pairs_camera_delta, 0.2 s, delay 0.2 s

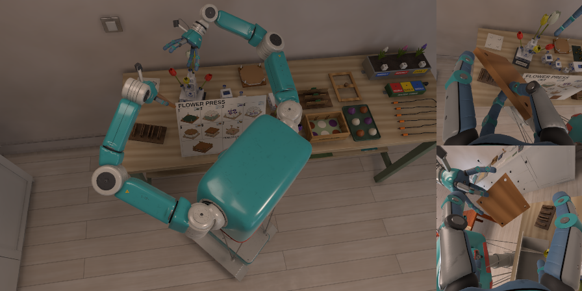R -158 -351 1226, -56 82 12, 29 6 95, 126, tips 0 -86 115, 85 0 115, 0 85 115, -86 0 115. L -261 -204 1155, -1 -16 99, 57 -81 -12, 5, tips 0 9 122, 76 0 122, 0 -10 122, -75 0 122. Base. Camera 1390, 4 -45 -89

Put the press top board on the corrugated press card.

R: position x=-43 y=+55 z=-4 rotation rx=+0.4 ry=-0.2 rz=+0.1 thumb thumb_x=+0 thumb_y=+0 thumb_z=+0 index index_x=+0 index_y=+0 index_z=-1 middle middle_x=+0 middle_y=+0 middle_z=+0 ring ring_x=+0 ring_y=+0 ring_z=+0 | L: position x=+0 y=+0 z=+0 rotation rx=+0.1 ry=+0.0 rz=+0.0 grip=-5 thumb thumb_x=+0 thumb_y=-27 thumb_z=-22 index index_x=+0 index_y=+0 index_z=+0 middle middle_x=+0 middle_y=+38 middle_z=-38 ring ring_x=+0 ring_y=+0 ring_z=+0 | base forward=+0 left=+0 turn_left=+0.0
